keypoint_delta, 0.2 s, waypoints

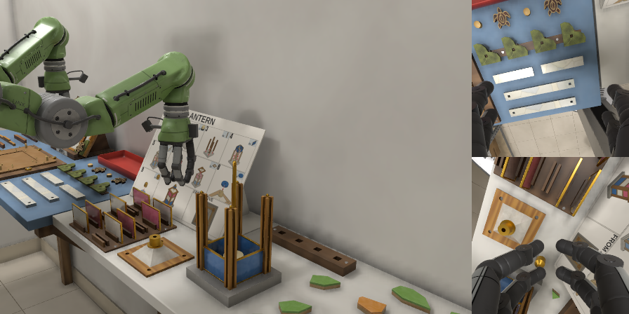R -137 403 1093, 0 100 -8, 32 7 94, 13, tips 18 -15 147, 18 14 147, -18 14 147, -18 -14 147. L -520 338 1402, 0 100 0, 47 0 -88, 126, tips 18 74 147, 18 -74 147, -18 -74 147, -18 74 147. Base. Camera 561, 0 30 95, 100 -1 0

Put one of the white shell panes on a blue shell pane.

R483522523494502510504500505t500499500i500500500m500500500r500499500 L500500500 B500500500
